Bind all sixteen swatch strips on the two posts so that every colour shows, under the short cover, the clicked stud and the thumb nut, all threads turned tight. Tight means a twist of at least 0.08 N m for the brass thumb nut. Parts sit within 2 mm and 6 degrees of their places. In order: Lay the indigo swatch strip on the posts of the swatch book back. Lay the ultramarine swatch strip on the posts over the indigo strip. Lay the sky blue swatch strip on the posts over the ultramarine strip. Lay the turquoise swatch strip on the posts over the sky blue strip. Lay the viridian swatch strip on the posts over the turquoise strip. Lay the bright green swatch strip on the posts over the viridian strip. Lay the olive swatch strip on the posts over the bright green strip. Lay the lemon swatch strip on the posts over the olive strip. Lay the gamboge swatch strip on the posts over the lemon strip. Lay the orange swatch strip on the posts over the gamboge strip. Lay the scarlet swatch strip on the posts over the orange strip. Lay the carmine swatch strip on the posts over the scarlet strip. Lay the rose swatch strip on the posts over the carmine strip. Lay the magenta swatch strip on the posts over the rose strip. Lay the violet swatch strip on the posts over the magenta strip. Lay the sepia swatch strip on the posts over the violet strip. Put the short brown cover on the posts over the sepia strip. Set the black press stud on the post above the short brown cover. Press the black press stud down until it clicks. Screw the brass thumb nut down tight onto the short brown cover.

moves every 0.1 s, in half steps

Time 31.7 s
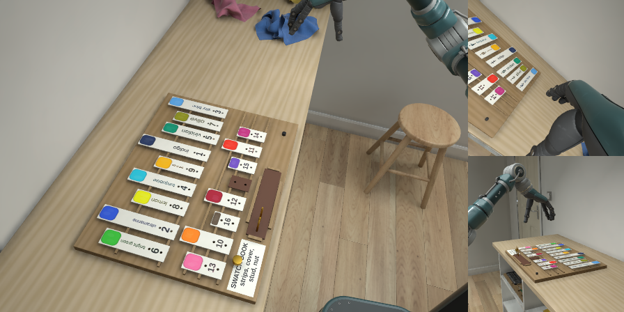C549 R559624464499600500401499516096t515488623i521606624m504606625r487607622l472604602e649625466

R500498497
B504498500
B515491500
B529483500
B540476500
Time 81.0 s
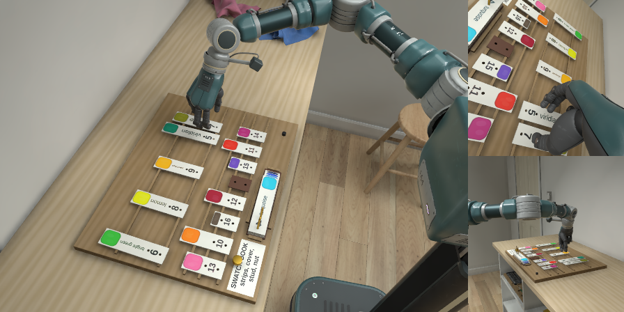C549 R496678441508597522457523413043t515518625i524575625m506575625r490541566l479539559e577611472

R499550508505462493500e464522478
R503536497503478497500
R502518499503490500500
hold
hold
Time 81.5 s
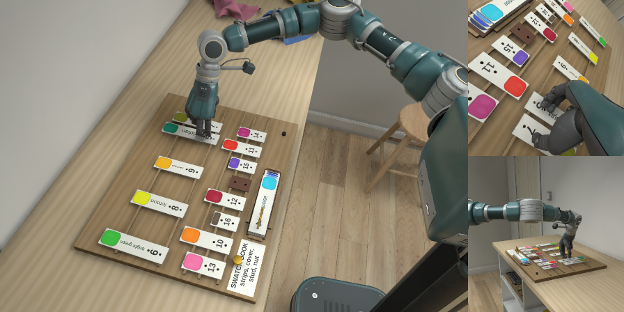C549 R495686443506596526475527407043t515518625i524575625m506575625r490541566l479539559e572614469

hold
R502506496
R502514496
R502516496
R502510499
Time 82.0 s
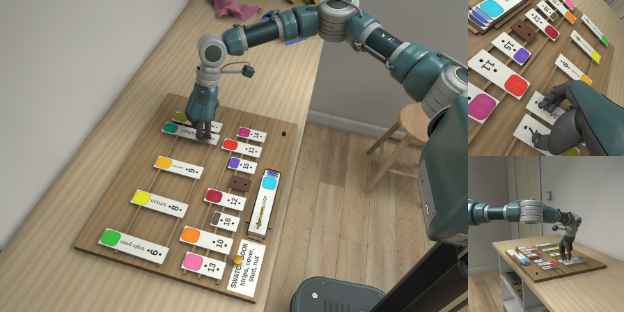C549 R495689443506596526475527407043t515518625i524575625m506575625r490541566l479539559e572616469

R503504497
hold
R502502499
hold
Ri500501500
R502502496i500502501
R502502493
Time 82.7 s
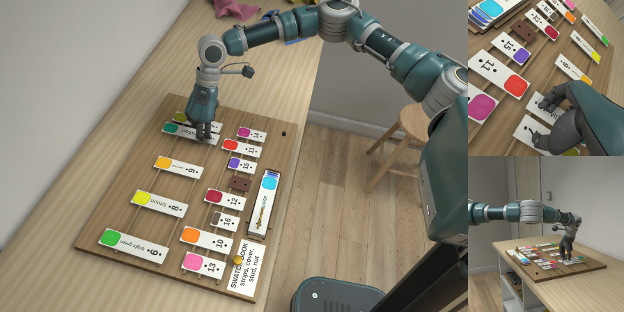C549 R495689442506596526475526407043t515518625i524574625m506575625r490541566l479539559e572616469

R500502490
R499502486i501504500
R497502484
R499502483i501506500
R499502483m501501500
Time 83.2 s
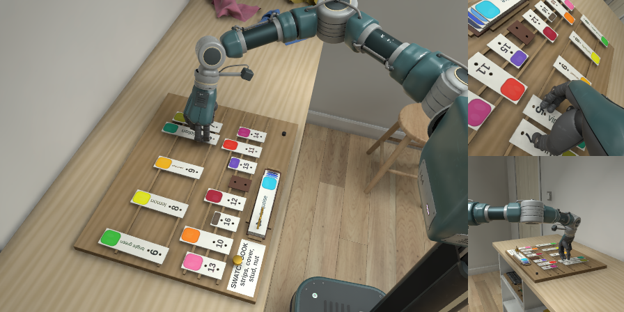C549 R494689440506596526474527407042t515518625i524574625m506575625r490541566l479539559e571616468

R499502483i500506501
R500502484
R501502489i500506501
hold
Ri500501500
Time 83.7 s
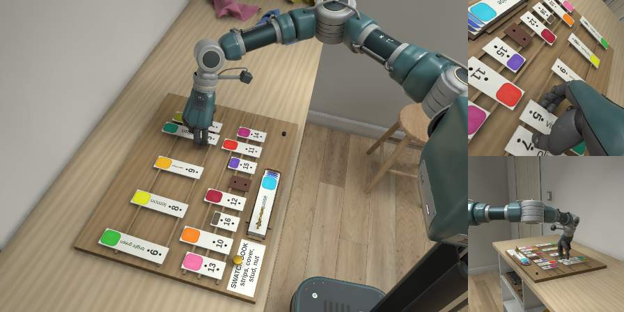C549 R493689437506596526474527407045t515518625i524579626m507575625r490541566l479539559e570616467

R503500497i500497500
Rm499502501
Ri500497500
R502494499
R502488499
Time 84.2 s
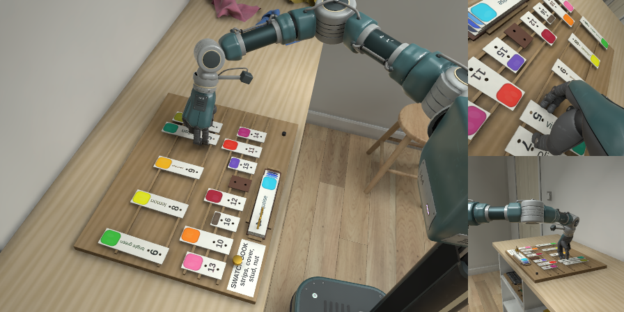C549 R494689437506596526474527407043t515518625i524576626m506574625r490541566l479539559e570616467

R500480497
R502478496
hold
R503494497m501500500
R502498499
hold
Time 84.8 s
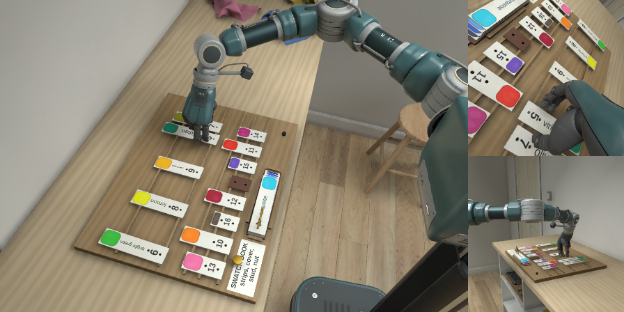C549 R494686437506596526474527407044t515518625i524576626m506576625r490541566l479539559e570615468

hold
R501502492498500501500
R500506487496500501500e497502497
R499508486485500504500e501510502
R497506487474500506500
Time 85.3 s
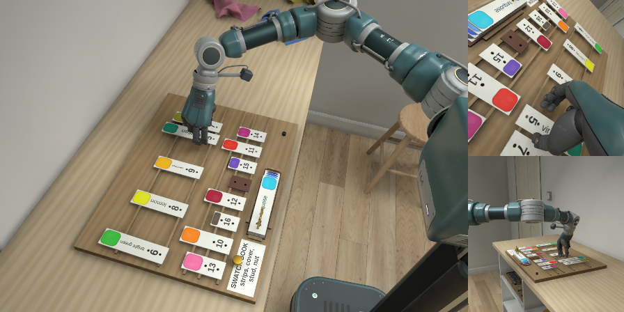C549 R493687435504598519474520405043t515518625i524576626m507576625r490541566l479539559e570615468

R500506490466500509500
R500508490466500509500
R500508490477502506500
R499508486
R500504487498500501500
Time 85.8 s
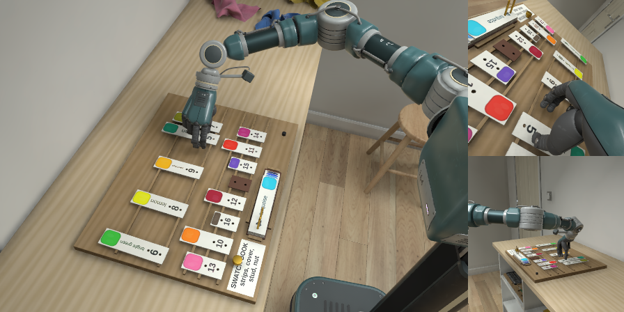C549 R492689432499600500473500404043t515518625i524575626m507576625r490541566l479539559e573622470

hold
hold
hold
R505500509
R507500518
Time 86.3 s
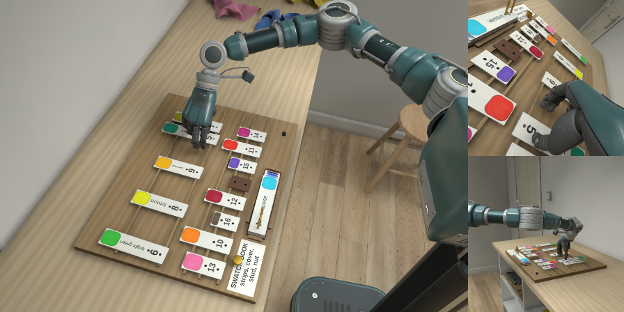C549 R492690433499600500473500404043t515518625i524575626m507576625r490541566l479539559e574622470

R508502519
R506504513
R504508505
R502508499
hold
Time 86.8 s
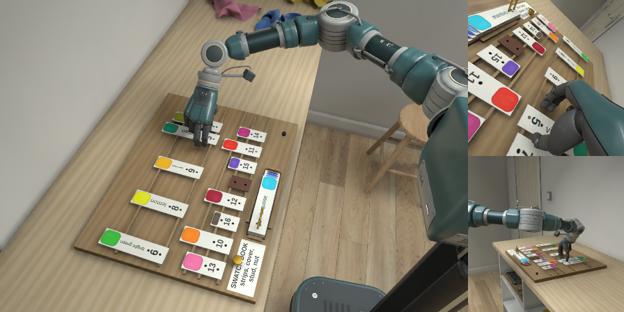C549 R493691436499600500473500404043t515518625i524575626m507576625r490541566l479539559e575623471

hold
hold
R503500497
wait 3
R501500494
R501500492t500501500
R498500488
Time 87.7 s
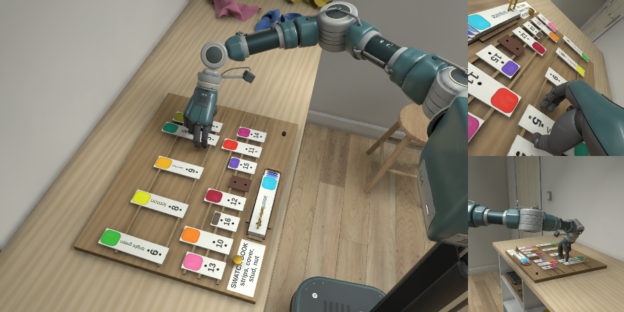C549 R493692435499600500473500404043t515518625i524575626m507576625r490541566l479539559e574624471

R500498487
R500498487
R500498490
R499500493
hold
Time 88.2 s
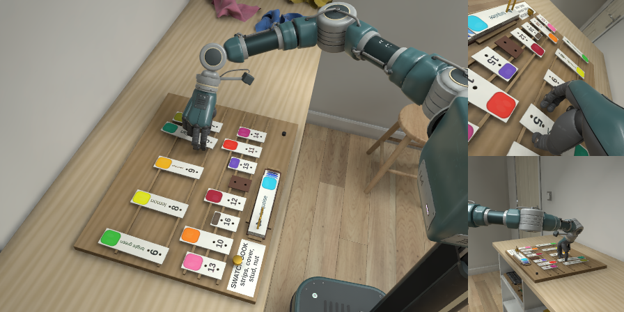C549 R492691433499600500473500404043t515518625i524575626m507576625r490541566l479539559e573624470

hold
hold
R503500503500512500500
R502502506500524500500e517494512
R505506506500520500500
R503508500
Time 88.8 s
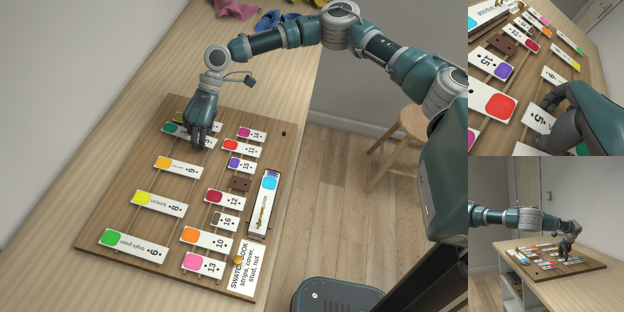C549 R492692434499600500464500407043t515518625i524575626m507576625r490541566l479539559e576623472

R503508497
hold
hold
Rt500503500i500496500m500497500
Rt500505500i500494500m500495500
Rt500505500m500495500
